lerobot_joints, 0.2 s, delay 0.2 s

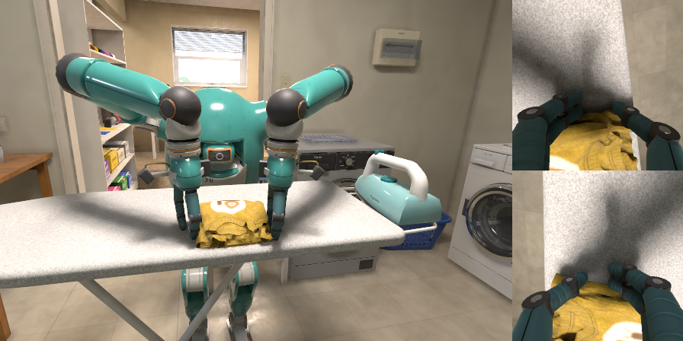R joints 135 51 -103 81 -64 76 39, 579 -102 896, -1 3 -100, -98 -21 0, 26, tips 0 -22 146, 12 21 147, -12 21 147. L joints 136 43 -106 70 -59 76 32, 606 68 897, 0 -4 -100, 96 -27 1, 40, tips 0 29 146, 12 -28 147, -12 -28 147. Torso joints 367. Camera 1114 -94 1165, -94 22 -28, 22 98 2
{"right_j1.pos": 135.1, "right_j2.pos": 51.2, "right_j3.pos": -103.3, "right_j4.pos": 81.1, "right_j5.pos": -63.7, "right_j6.pos": 76.2, "right_j7.pos": 39.4, "right_grip.pos": 20, "right_thumb_x.pos": 0.0, "right_thumb_y.pos": -21.8, "right_thumb_z.pos": 145.6, "right_index_x.pos": 11.5, "right_index_y.pos": 21.0, "right_index_z.pos": 146.5, "right_middle_x.pos": -11.5, "right_middle_y.pos": 20.8, "right_middle_z.pos": 146.6, "left_j1.pos": 136.2, "left_j2.pos": 43.0, "left_j3.pos": -106.3, "left_j4.pos": 70.0, "left_j5.pos": -59.4, "left_j6.pos": 75.7, "left_j7.pos": 32.1, "left_grip.pos": 31, "left_thumb_x.pos": 0.0, "left_thumb_y.pos": 28.9, "left_thumb_z.pos": 145.7, "left_index_x.pos": 11.5, "left_index_y.pos": -27.9, "left_index_z.pos": 146.8, "left_middle_x.pos": -11.5, "left_middle_y.pos": -27.7, "left_middle_z.pos": 146.7, "t1.pos": 366.9}

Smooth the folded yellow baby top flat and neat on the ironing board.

{"right_j1.pos": 135.1, "right_j2.pos": 52.9, "right_j3.pos": -103.4, "right_j4.pos": 82.2, "right_j5.pos": -64.0, "right_j6.pos": 76.3, "right_j7.pos": 38.9, "right_grip.pos": 21, "right_thumb_x.pos": 0.0, "right_thumb_y.pos": -22.0, "right_thumb_z.pos": 145.6, "right_index_x.pos": 11.5, "right_index_y.pos": 21.3, "right_index_z.pos": 146.6, "right_middle_x.pos": -11.5, "right_middle_y.pos": 21.5, "right_middle_z.pos": 146.5, "left_j1.pos": 136.1, "left_j2.pos": 44.4, "left_j3.pos": -106.4, "left_j4.pos": 70.9, "left_j5.pos": -59.7, "left_j6.pos": 75.7, "left_j7.pos": 31.5, "left_grip.pos": 31, "left_thumb_x.pos": 0.0, "left_thumb_y.pos": 29.0, "left_thumb_z.pos": 145.7, "left_index_x.pos": 11.5, "left_index_y.pos": -27.9, "left_index_z.pos": 146.9, "left_middle_x.pos": -11.5, "left_middle_y.pos": -27.8, "left_middle_z.pos": 146.7, "t1.pos": 366.9}
